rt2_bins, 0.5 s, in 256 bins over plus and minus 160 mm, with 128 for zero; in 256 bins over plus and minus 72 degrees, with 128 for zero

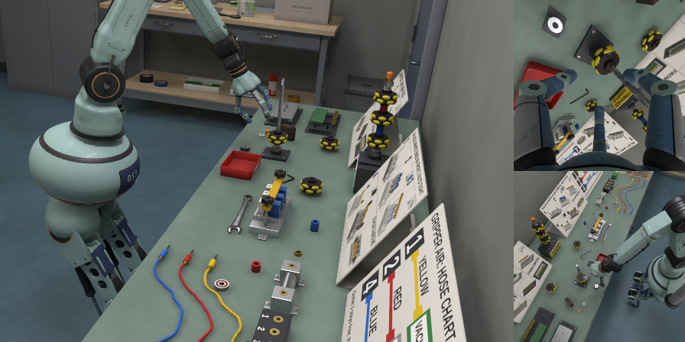R 420 244 153, 52 7 -85, 85 9 52, 78, tips 0 -46 147, 41 24 147, -41 24 147. Base. Camera 741 -1496 755, -16 89 -42, 97 21 8

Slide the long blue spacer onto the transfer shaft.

0 139 77 138 127 140 119 181 128 137 126 120 123 127 136 123 127 128 128 128
